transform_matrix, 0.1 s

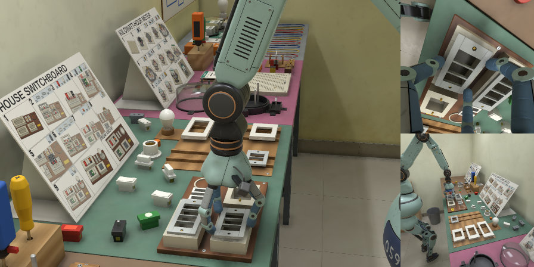R 343 -179 51, 1 -4 -100, 90 -43 2, 71, tips 0 -48 147, 35 21 147, -36 22 148. Base. Camera 571 689 611, -19 -90 -39, -98 22 -3
matrix: 0.427 0.904 0.008 0.343 0.904 -0.426 -0.037 -0.179 -0.030 0.023 -0.999 0.051; gripper: 0.071; thumb: 0.000 -0.048 0.147; index: 0.035 0.021 0.147; middle: -0.036 0.022 0.148
base: 0.000 0.000 0.000

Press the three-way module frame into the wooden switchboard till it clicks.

matrix: 0.426 0.905 0.005 0.343 0.904 -0.426 -0.035 -0.179 -0.030 0.020 -0.999 0.049; gripper: 0.107; thumb: 0.000 -0.065 0.146; index: 0.054 0.030 0.146; middle: -0.053 0.028 0.146
